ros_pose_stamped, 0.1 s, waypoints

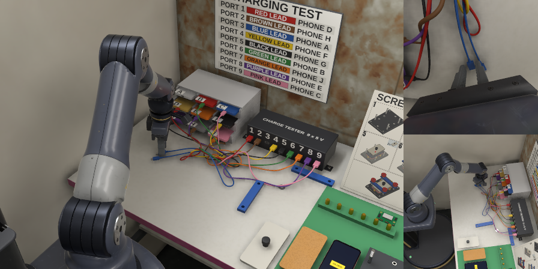R 543 214 25, -3 3 -100, -87 -50 1, 24. Base. Camera -325 -537 980, 65 44 -62, 55 -83 -2
pose: {position: {x: 0.5426, y: 0.2135, z: 0.0254}, orientation: {x: -0.865, y: 0.501, z: 0.022, w: 0.006}}
gripper: {position: 0.0240}
base: {forward: 0.0000, left: 0.0000, turn_left: 0.000}

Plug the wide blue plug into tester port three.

pose: {position: {x: 0.5422, y: 0.2131, z: 0.0225}, orientation: {x: -0.862, y: 0.506, z: 0.022, w: 0.006}}
base: {forward: 0.0002, left: 0.0005, turn_left: 0.000}
